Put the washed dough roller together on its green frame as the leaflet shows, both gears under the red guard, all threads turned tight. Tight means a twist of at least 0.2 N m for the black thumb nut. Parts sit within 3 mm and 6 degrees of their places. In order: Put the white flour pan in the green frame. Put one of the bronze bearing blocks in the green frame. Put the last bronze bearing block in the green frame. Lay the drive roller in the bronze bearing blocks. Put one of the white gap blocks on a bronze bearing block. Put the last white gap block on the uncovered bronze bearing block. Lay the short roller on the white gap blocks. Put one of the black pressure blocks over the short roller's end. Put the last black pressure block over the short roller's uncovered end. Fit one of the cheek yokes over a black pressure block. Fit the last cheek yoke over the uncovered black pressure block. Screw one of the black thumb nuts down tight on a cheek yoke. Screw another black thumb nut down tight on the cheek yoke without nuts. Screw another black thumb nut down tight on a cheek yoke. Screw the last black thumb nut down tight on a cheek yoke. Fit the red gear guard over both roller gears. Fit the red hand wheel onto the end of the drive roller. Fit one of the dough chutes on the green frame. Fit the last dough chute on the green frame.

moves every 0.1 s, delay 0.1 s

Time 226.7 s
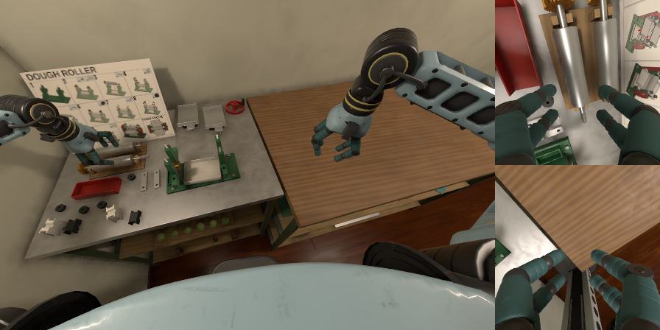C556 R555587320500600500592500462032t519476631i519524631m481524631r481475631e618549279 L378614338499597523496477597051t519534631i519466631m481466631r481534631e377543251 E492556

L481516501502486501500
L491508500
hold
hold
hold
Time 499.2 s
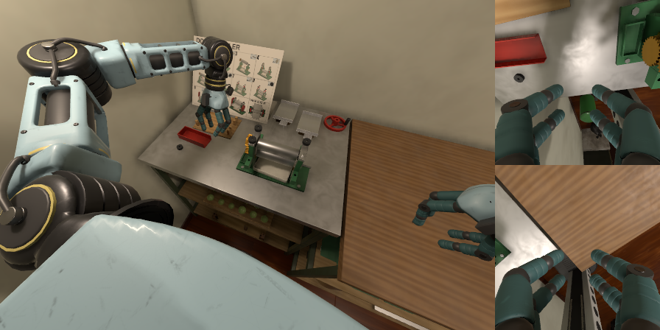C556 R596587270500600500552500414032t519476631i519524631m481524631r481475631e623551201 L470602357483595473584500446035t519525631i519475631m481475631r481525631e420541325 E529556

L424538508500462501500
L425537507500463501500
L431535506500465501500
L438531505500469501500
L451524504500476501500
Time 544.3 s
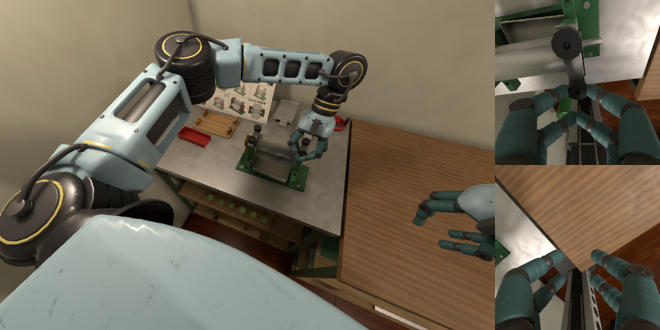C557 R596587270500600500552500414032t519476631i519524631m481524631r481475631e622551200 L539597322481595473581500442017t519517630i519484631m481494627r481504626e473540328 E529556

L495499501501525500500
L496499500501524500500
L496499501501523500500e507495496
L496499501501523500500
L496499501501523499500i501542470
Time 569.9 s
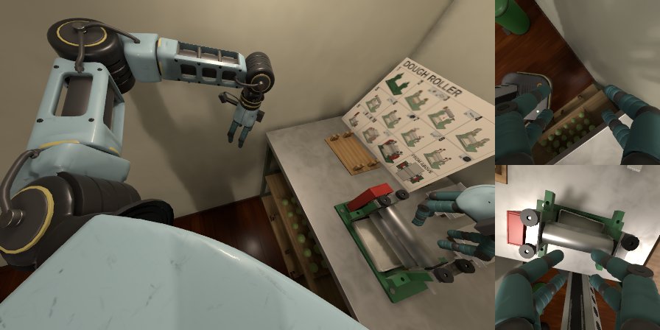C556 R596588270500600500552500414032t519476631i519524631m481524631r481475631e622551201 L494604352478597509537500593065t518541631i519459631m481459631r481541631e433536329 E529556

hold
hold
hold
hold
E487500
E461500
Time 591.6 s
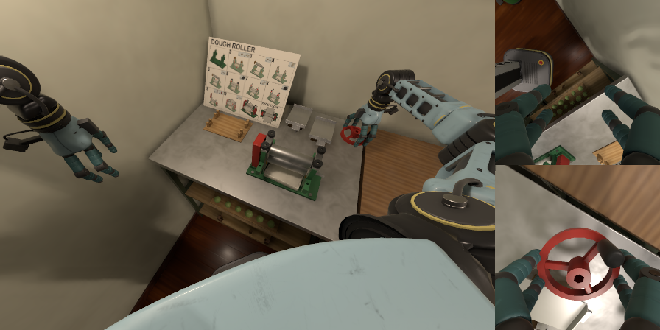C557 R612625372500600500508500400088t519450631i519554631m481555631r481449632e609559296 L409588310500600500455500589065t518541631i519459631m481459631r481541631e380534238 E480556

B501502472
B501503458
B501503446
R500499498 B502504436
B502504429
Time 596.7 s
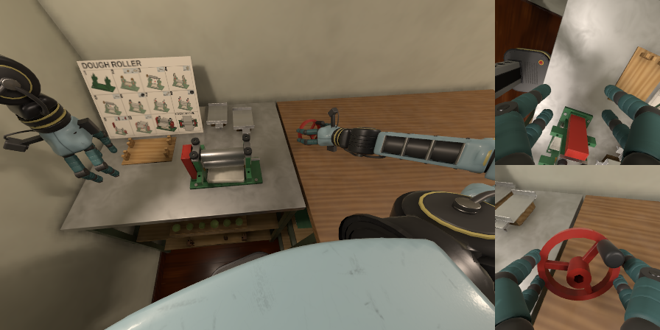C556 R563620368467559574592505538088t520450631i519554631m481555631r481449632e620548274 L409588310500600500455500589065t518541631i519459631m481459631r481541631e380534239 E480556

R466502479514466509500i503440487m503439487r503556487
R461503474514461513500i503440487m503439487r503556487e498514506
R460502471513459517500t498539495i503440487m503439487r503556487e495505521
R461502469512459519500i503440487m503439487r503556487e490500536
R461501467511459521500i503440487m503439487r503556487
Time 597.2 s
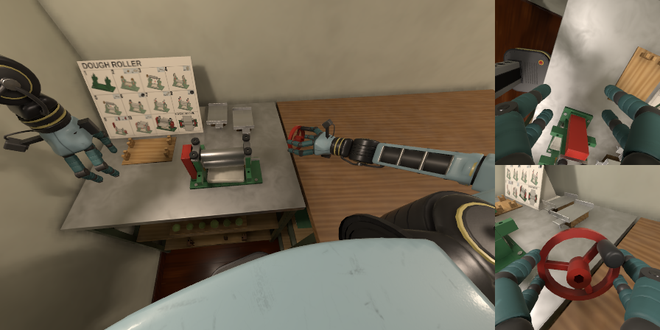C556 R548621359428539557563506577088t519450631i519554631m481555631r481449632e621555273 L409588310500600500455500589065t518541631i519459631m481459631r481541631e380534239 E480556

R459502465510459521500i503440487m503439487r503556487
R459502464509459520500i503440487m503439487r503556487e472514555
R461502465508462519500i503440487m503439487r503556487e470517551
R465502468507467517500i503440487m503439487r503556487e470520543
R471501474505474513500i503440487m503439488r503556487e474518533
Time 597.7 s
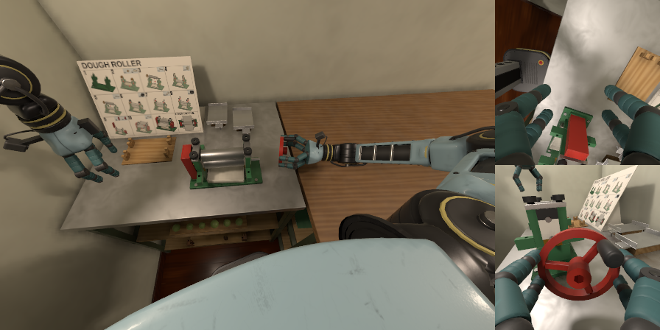C557 R532621345401511512512504599088t519450631i519554631m481555631r481449632e613557291 L409588310500600500455500589065t518541631i519459631m481459631r481541631e380534238 E480556

R479500481504481509500i503440487m503439488r503556487e478514526
R487500488502489505500i503440487m503439488r503556487
Ri503440487m503439488r503556487
R498499497500498501500i503440487m503439488r503556487
Ri503440487m503439488r503556487
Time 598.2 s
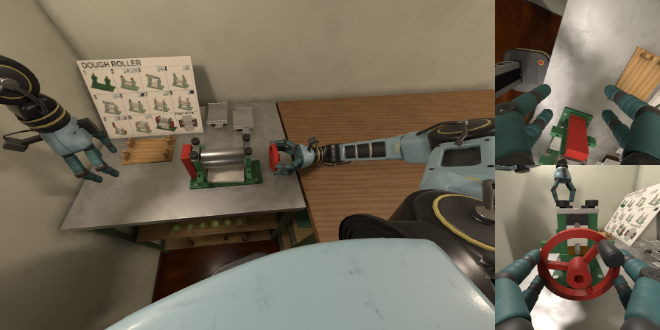C557 R525621338400500491491500600088t519450631i519554631m481555631r481449632e606562300 L409588310500600500455500589065t518541631i519459631m481459631r481541631e380534238 E480556

Ri503440487m503439488r503556487
Ri503440487m503439488r503556487
Ri503440487m503439488r503556487
Ri503440487m503439488r503555487
Ri503440487m503439488r503555487
R500500499i503440487m503439488r503555487
Ri503440487m503439488r503555487
Ri503440487m503439488r503555487
R500499499i503440487m503439488r503555487
Ri503440487m503439488r503555487
Ri503440487m503439488r503555487
Ri503440487m503439488r503555487
R498499499503500500500i503440487m503439488r503555487
R497499499506500501500i503440487m503439488r503555487
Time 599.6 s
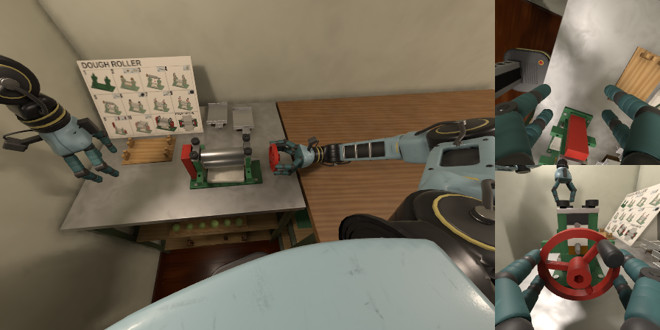C557 R526621338400500491491500600088t519450631i519554631m481555631r481449632e605562301 L409588310500600500455500589065t518541631i519459631m481459631r481541631e380534238 E480556

R494499498511500501500i503440487m503439488r503555487
R492499498515500501500i503440487m503439488r503555487
R490499497519500502500i503440487m503439488r503555487
R489499497520500502500i503440487m503439488r503555487
R489499497521500502500i503440487m503439488r503555487
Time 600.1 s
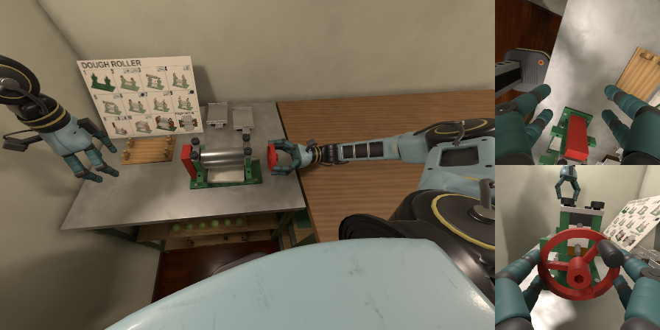C557 R524621338400500491491488599088t519450631i519554631m481555631r481449632e605563301 L409588310500600500455500589065t518541631i519459631m481459631r481541631e380534238 E480556

R489499498520500502500i503440487m503439488r503555487
R489499498518500501500i503440487m504439488r504555487
R489498498515500501500i503440487m504439488r504555487
R489499498511500501500i504440487m504439488r504555487
R488499497i504440487m504439488r504555487
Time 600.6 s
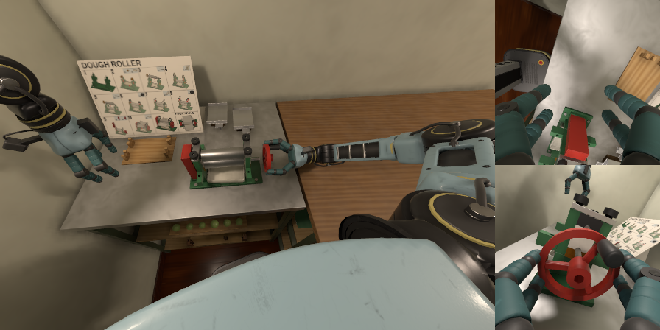C557 R519621338400500491491460591088t519450631i519554631m481555631r481449632e604564302 L409588310500600500455500589065t518541631i519459631m481459631r481541631e380534238 E480556

R490499497503500500500i504440487m504439487r504555487
R493499498i504440486m504439487r504555487
Ri504440487m504439488r504555487
Ri504440487m504439488r504555487
Ri504440487m504439487r504555487
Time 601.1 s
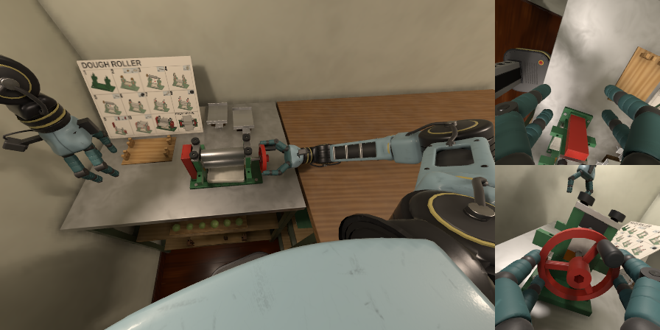C557 R516621337400501491492455589088t519450631i519554631m481555631r481449632e604564302 L409588310500600500455500589065t518541631i519459631m481459631r481541631e380534238 E480556

Ri504440487m504439487r504555487
Ri504440486m504439487r504555487
R499499499i504440486m504439487r504555487
R497499498i504440486m504439487r504555487
R495499498i504440487m504439488r504555487
R494499498i504440487m504439487r504555487
R493499498i504440487m504439487r504555487
R493499498i504440487m504439487r504555487
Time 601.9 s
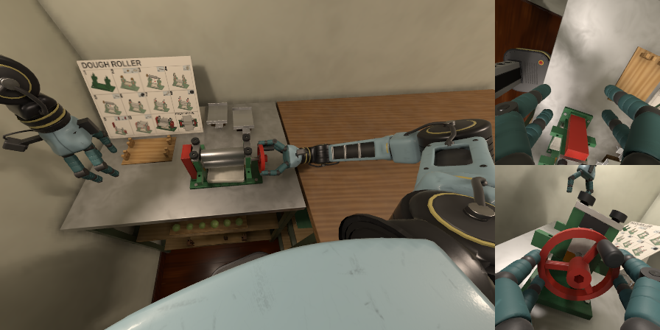C557 R514621337400501491491455589088t519450631i519554631m481555631r481449632e603564303 L409588310500600500455500589065t518541631i519459631m481459631r481541631e380534238 E480556

R494499498i504440486m504439487r504555487
Ri504440486m504439487r504555487
Ri504440487m504439487r504555487
Ri504440487m504439487r504555487
R500499499i504440487m504439487r504555487
Ri504440487m504439487r504555487
Ri504440487m504439487r504555487
R497499499i504440487m504439487r504555487
R492499498i504440486m504439487r504555487
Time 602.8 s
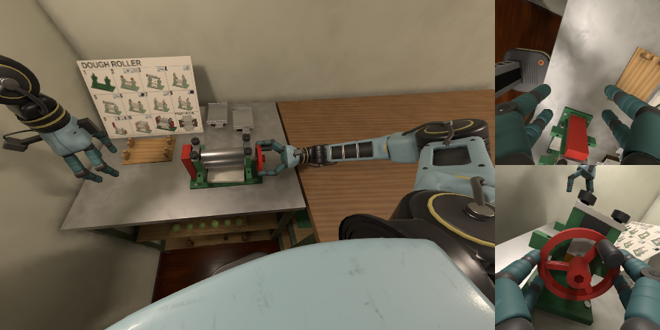C557 R512621337400501491491455589088t519450631i519554631m481555631r481449632e603565303 L409588310500600500455500589065t518541631i519459631m481459631r481541631e380534238 E480556

R489499498i504440487m504439487r504555487
R488499498i504440487m504439487r504555487
R489499498i504440487m504439487r504555487
R491499498i504440487m504439487r504555487
R494499498i504440486m504439487r504555487
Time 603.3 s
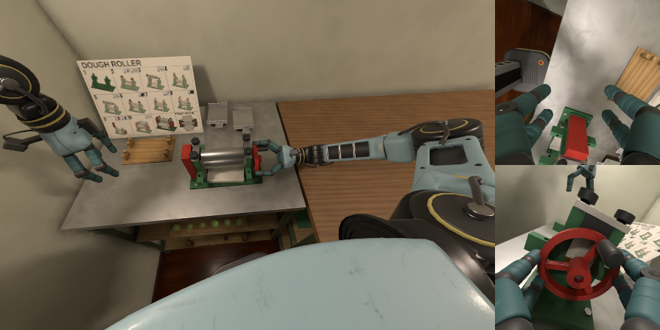C557 R509621337400501491491455589088t519450631i519554631m481555631r481449632e601565304 L409588310500600500455500589065t518541631i519459631m481459631r481541631e381534238 E480556

Ri504440487m504439487r504555487
Ri504440487m504439487r504555487
Ri504440487m504439487r504555487
Ri504440487m504439487r504555487
Ri504440486m504439487r504555487
Rt499536496i503445490m503444491r503550490
Rt499516501i502474501m502474501r502524500
Rt500499500i500501500m500501500r500499500
Rt500497500i500503500m500503500r500497500
Rt500496500i500504500m500504500r500496500
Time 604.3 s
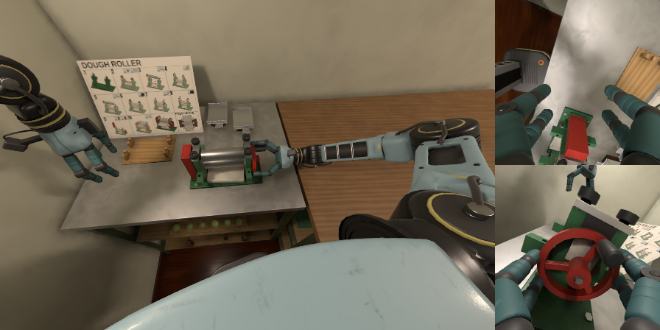C557 R507621336400501491491455589092t519448631i519555631m481556631r481447632e601566305 L409588310500600500455500589065t518541631i519459631m481459631r481541631e380534238 E480556

Rt500487500i500510500m500509500r500489500
Rt499487500i500510500m500510500r500487500
Rt499492500i500506500m500506500r500492500
Ri500501500m500501500
Rt500501500m500498500
Rt500501500
hold
Rr500500499
hold
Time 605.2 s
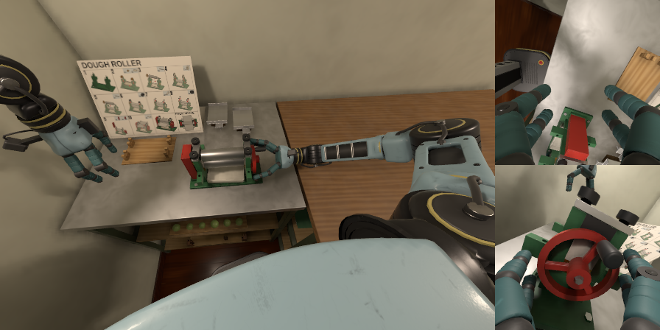C556 R507621336400501491491455589112t518435631i519565631m481565631r481435632e601566305 L409588310500600500455500589065t518541631i519459631m481459631r481541631e380534238 E480556

hold
R510500500
R520500501
R531500502
R536499502
R534499502
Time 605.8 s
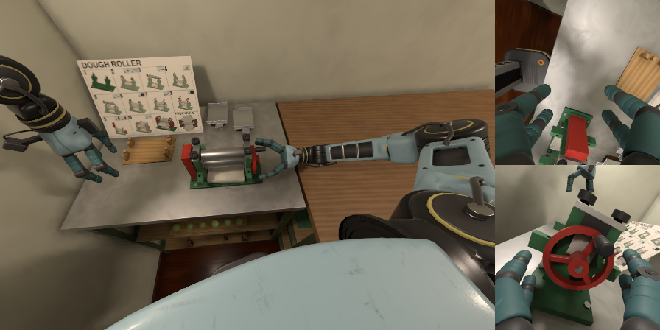C556 R513621337400501491492455589112t518435631i519565631m481565631r481435631e603565303 L409588310500600500455500589065t518541631i519459631m481459631r481541631e381534238 E480556

R529499502
R519500501
hold
hold
hold
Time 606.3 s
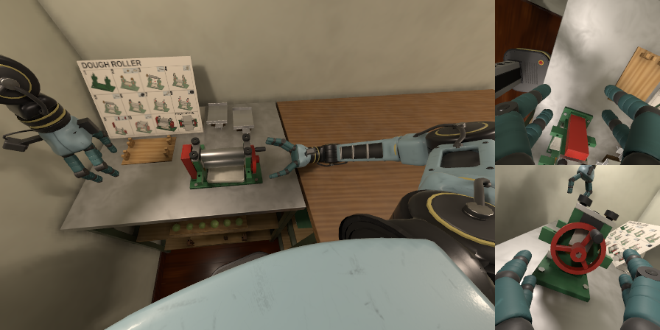C556 R522621338400501491492455589112t518435631i519565631m481565631r481435631e605564300 L409588310500600500455500589065t518541631i519459631m481459631r481541631e380534239 E480556

hold
R500490499
R500481499
R500471499
R499466499
R500468499
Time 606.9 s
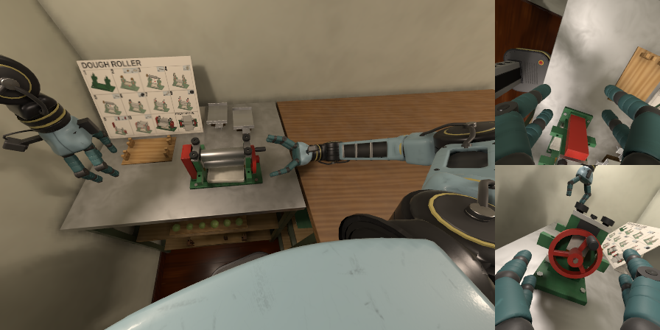C557 R522617338400501491492455589112t518435631i519565631m481565631r481435631e608562298 L409588310500600500455500589065t518541631i519459631m481459631r481541631e380534238 E480556

R500474499e507489493
R500483499
hold
hold
hold
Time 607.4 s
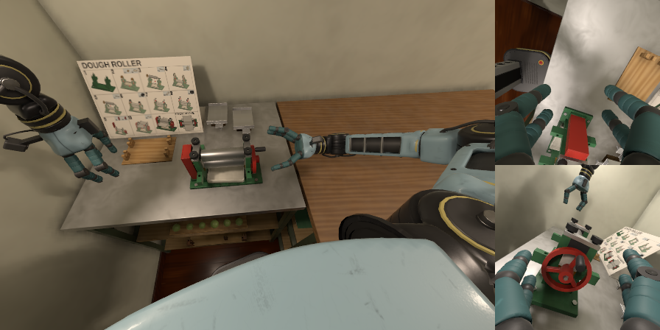C556 R522608338400501491491455589112t518435631i519565631m481565631r481435631e611558295 L409588310500600500455500589065t518541631i519459631m481459631r481541631e380534239 E480556

hold
hold
B500501496
B500502488
B499503479
B499504470
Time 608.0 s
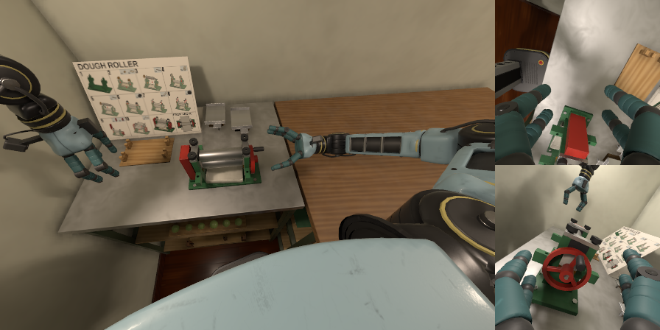C556 R522607338400501491491455589112t518435631i519565631m481565631r481435631e610557296 L409588310500600500455500589065t518541631i519459631m481459631r481541631e380534238 E480556

B499506462
B499507454
B498508447
B498509441
B498511435
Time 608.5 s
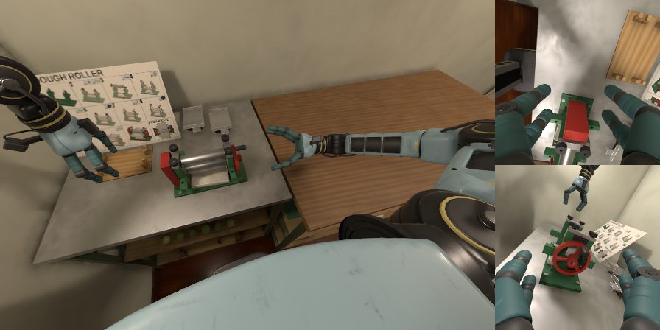C557 R522607338400501491491455589112t518435631i519565631m481565631r481435631e610557297 L409588310500600500455500589065t518541631i519459631m481459631r481541631e381534236 E480556

B498511429
B498512424
B498512421
B498513418
B498513416
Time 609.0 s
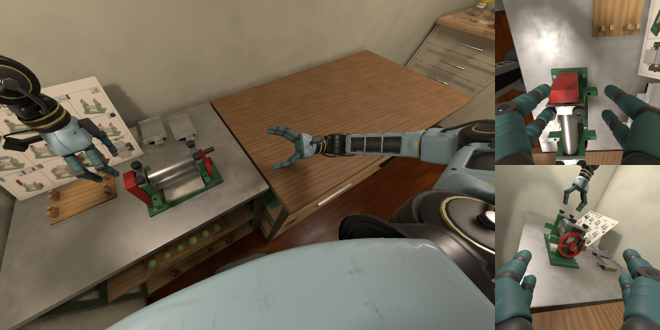C556 R522607338400501491492455589112t518435631i519565631m481565631r481435631e609557298 L409588310500600500455500589065t518541631i519459631m481459631r481541631e380534235 E480556

B498513415
B498513416
B498513417
B498513419
B498512422
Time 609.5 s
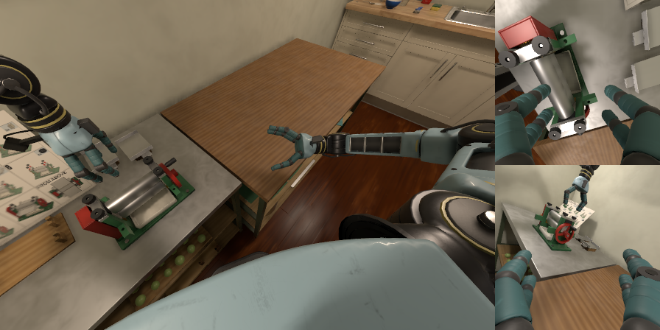C556 R522607338400501491492455589112t518435631i519565631m481565631r481435631e611557295 L409588310500600500455500589065t518541631i519459631m481459631r481541631e380534239 E480556

B498511425
B498511430
B498510435
B498509442
B499508449
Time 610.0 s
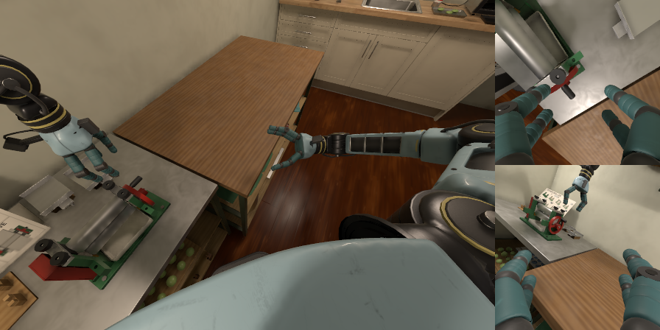C556 R522607338400501491492455589112t518435631i519565631m481565631r481435631e611557295 L409588310500600500455500589065t518541631i519459631m481459631r481541631e380534239 E480556

B499507456
B499506464
B499504472
B499503481
B499501490
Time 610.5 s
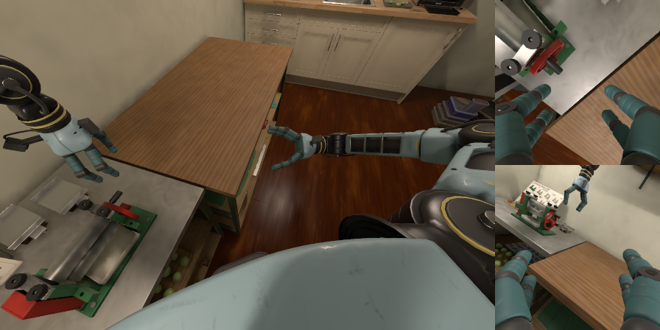C556 R522607338400501491492455589112t518435631i519565631m481565631r481435631e610558296 L409588310500600500455500589065t518541631i519459631m481459631r481541631e381534238 E480556

hold
hold
hold
E508500
E531500
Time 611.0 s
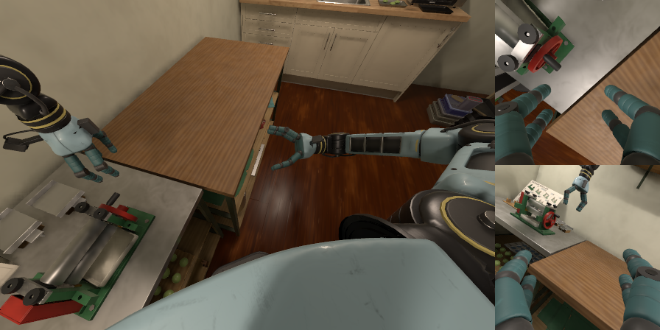C556 R522607338400501491492455589112t518435631i519565631m481565631r481435631e611557295 L409588310500600500455500589065t518541631i519459631m481459631r481541631e380534239 E480556

E565500
E597500
E619500
E622500
E608500
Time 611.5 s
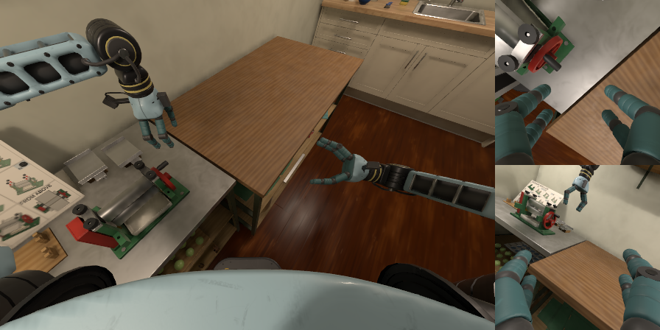C556 R563607320405501532528455585112t518435631i519565631m481565631r481435631e627558245 L448588340500600500495500600065t518541631i519459631m481459631r481541631e393534286 E504556

E577500
hold
hold
hold
hold
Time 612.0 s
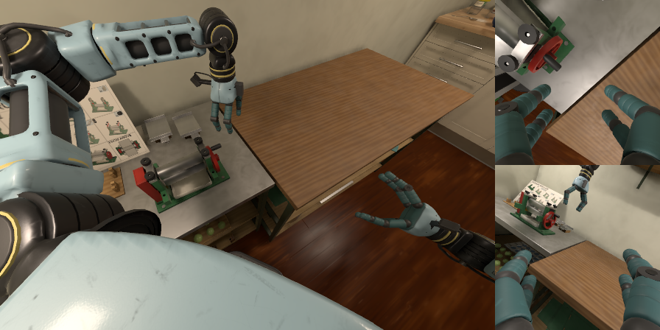C556 R588607295421501561554455571112t518435631i519565631m481565631r481435631e624558203 L486588351500600500528500596065t518541631i519459631m481459631r481541631e416534318 E523556

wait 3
L497491500500501500500t500512500i500488500m500488500r500511500
L494484501500504500500t500524500i500476500m500477500r500523500
L486487505500510500500t500520501i500477500m500477500r500523500
L476497509500518500500t500514499
L462508514500528500500
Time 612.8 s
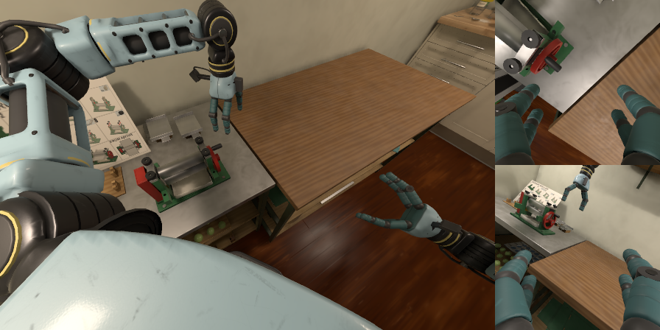C556 R588607295421501561554455571112t518435631i519565631m481565631r481435631e624558203 L485585352500600500530500595096t518557632i519445632m481445632r481555632e416534318 E523556

L451515519500536500500t500502500
L443519523500542500500t500501500i500499500
L439521524501546500500
L438522525501548500500
L437522525501548500500
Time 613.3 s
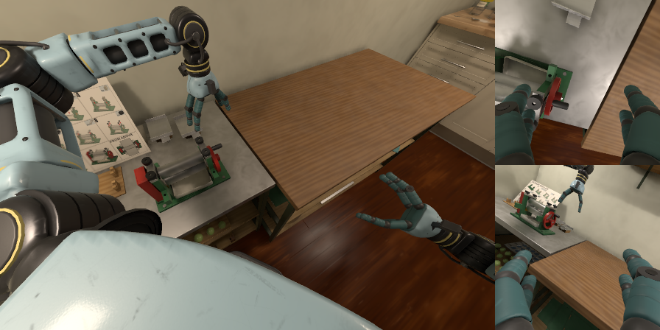C556 R588607295421501561554455571112t518435631i519565631m481565631r481435631e624558203 L467590360501600499572500570112t518566631i519434631m481434631r481566631e406540313 E523556

L437522525501548501500
L436522525501548501500
L436522525501549501500e490506491
L437522525501549501500
L437522525501549501500
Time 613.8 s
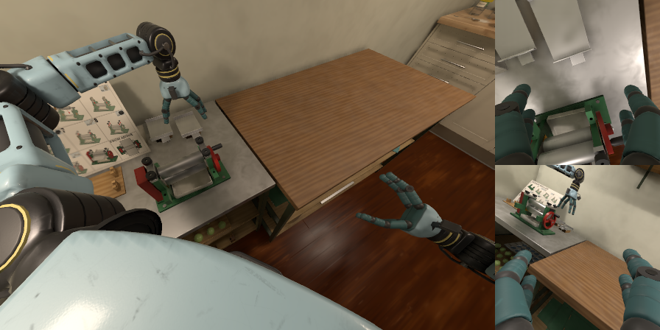C556 R589607295421501561554455571112t518435631i519565631m481565631r481435631e624558203 L445598369501600499598499517112t518566631i519434631m481434631r481566631e399545307 E523556

L437521525501548500500
L437522525501548500500
L437522525501548500500
L439521525502547501500
L443520523502544501500
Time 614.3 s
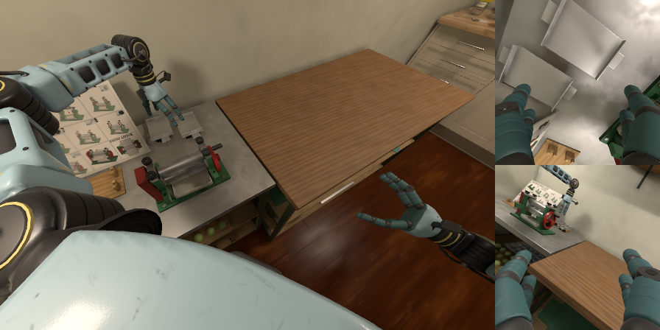C556 R589607295421501561554455571112t518435631i519565631m481565631r481435631e624557203 L418608380501600499585498447112t518566631i519434631m481434631r481566631e398547307 E523556

L453519519502537501500
L464520515501529501500
L477521509501518501500
L488522505
L496516502
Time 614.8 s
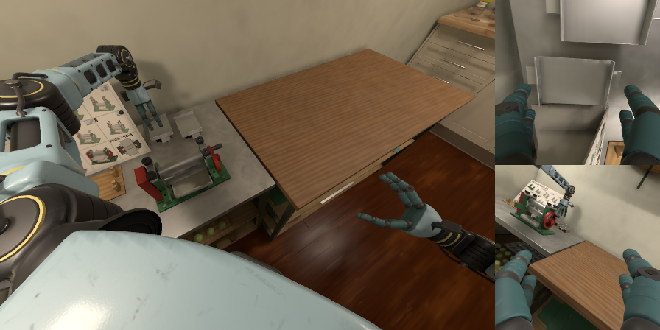C556 R589607295421501561554455571112t518435631i519565631m481565631r481435631e624557203 L400616388501600499550499414112t518566631i519434631m481434631r481566631e404550312 E523556

L499509500
hold
hold
hold
hold
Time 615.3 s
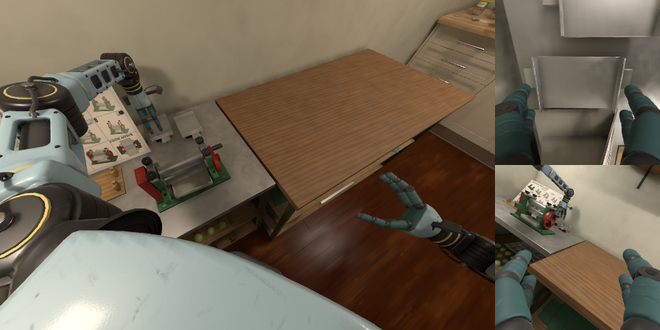C556 R589607295421501561554455571112t518435631i519565631m481565631r481435631e624557203 L398621388500600500548500412112t518566631i519434631m481434631r481566631e405552313 E523556

hold
L501499499
L502498499
hold
L502499499
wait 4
Lt500503498i500497498m500497498r500503498
Lt500512494i500488494m500488494r500512494
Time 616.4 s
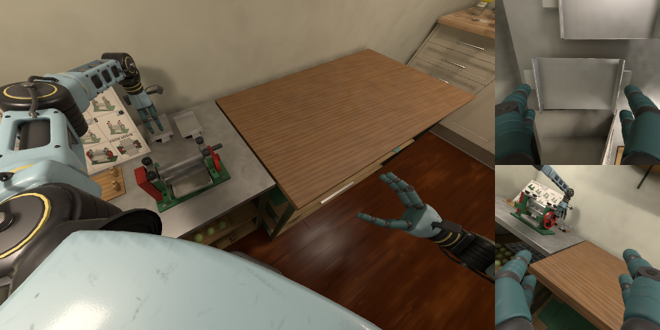C556 R589607295421501561554455571112t518435631i519565631m481565631r481435631e624557203 L399621388500600500548500412112t518566631i519434631m481434631r481566631e405552313 E523556

Lt500522487i500478487m500478487r500522487
Lt500524485i500475484m500475484r500525484
Lt500517487i500481486m500481486r500519486
hold
Lt500503497i500496496
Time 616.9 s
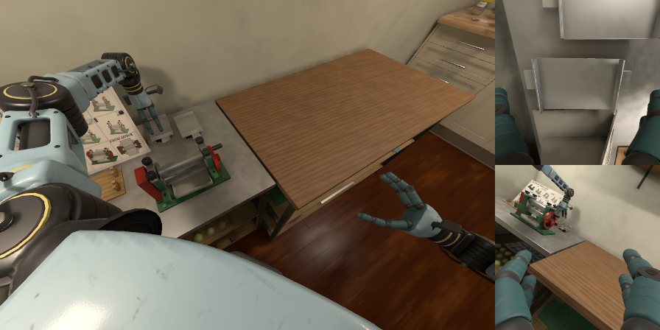C556 R589607295421501561554455571112t518435631i519565631m481565631r481435631e624557203 L399621388500600500548500412112t518591616i519410617m481410617r481590617e405552313 E523556

hold
Lt500498501i500504502m500503502r500497502
L500507498500501500500t500494504i500505504m500505504r500495504
L499517498t500494504
L499524498501501500500t500495503i500506504m500503502r500497502
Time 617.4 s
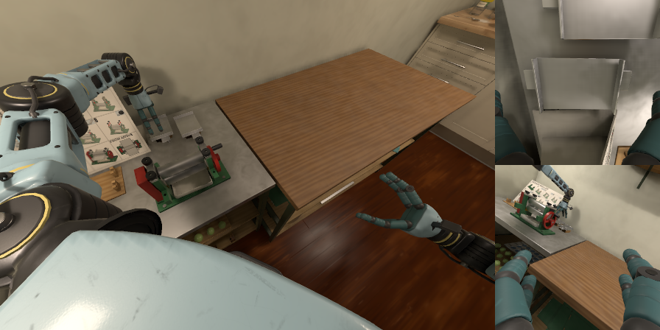C556 R589607295421501561554455571112t518435631i519565631m481565631r481435631e624557203 L399621388500600500548500412112t518589617i519409616m481408615r481592615e405552313 E523556

L499525498i500505503m500503502r500497502
L499519498m500503502r500497502
Li500502501m500504502r500496502
Lt500499501m500500499r500500499
Lt500495503i500506504m500504503r500496503
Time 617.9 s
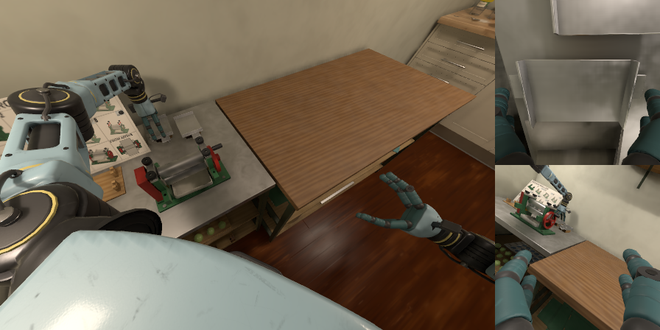C556 R589607295421501561554455571112t518435631i519565631m481565631r481435631e624557203 L399629388500600500547500412112t518584620i519415620m481413619r481587619e407555314 E523556

Lt501500500i500501500m500502501r500498501
Lt500501499
Lt500497502i500501501m500502501r500498501
Lt500488508i500512508m500511507r500489507
Lm500511507r500489507
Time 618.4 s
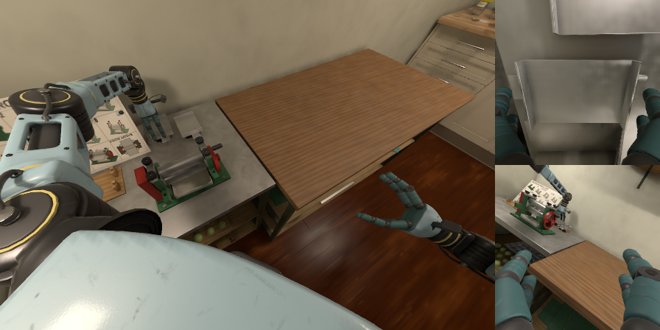C556 R589607295421501561554455571112t518435631i519565631m481565631r481435631e624557203 L399630388500600500547500412112t519581622i519418621m481417620r481583620e407555314 E523556

Lt500487507m500510506r500490506
Lt500499500i500507504m500507504r500493504
Li500501500m500503501r500494503
Lt500488505i500518507m500516506r500485506
Lt500472509i500541509m500538509r500462509
Lt500457508i500563505m500559505r500440505
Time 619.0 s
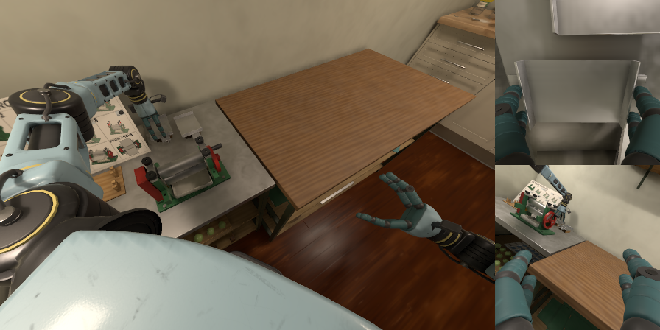C556 R589607295421501561554455571112t518435631i519565631m481565631r481435631e624557203 L399629388500600500547500412112t519573627i519426627m481427627r481573627e407555314 E523556

Lt500457506i500564503m500561504r500439503
Lt500458506i500564503
Lm500562504
Li500565503
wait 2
L500489499
L500474499
L500452499500499500500
